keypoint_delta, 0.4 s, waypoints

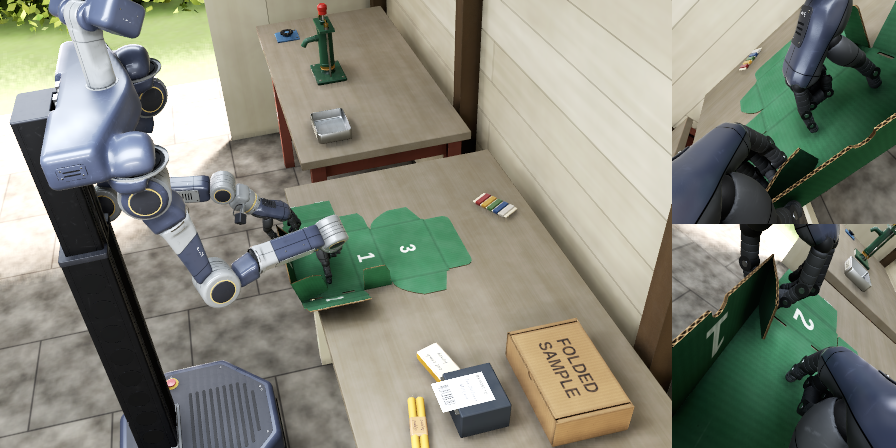R -132 1300 1452, 1 100 1, -19 -1 98, 65, tips 16 -8 123, 16 99 125, 6 44 74, -10 40 66, -21 39 60. L -243 1261 1534, 12 99 3, -98 12 -18, 22, tips 14 -30 123, 21 -68 125, 4 -66 123, -12 -67 122, -28 -68 109. Base. Camera 1314, -5 62 78, 100 8 0

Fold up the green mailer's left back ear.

R499509500497498498499502489t500500500i502494501m500500499r500500499l501500500 L499496500478503496524498504t501514501i500484500m500488502r500489500l500488500 B500500500
